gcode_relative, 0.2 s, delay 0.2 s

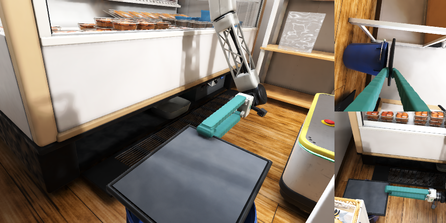R 545 -467 307, 100 0 -1, 1 0 100, 12. Camera 1005 -272 616, -72 -53 -45, -62 78 8

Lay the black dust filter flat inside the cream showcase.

G91 G1 X-1.8 Y-13.6 Z10.9 A2.7 B0.1 C-2.8 S0.0
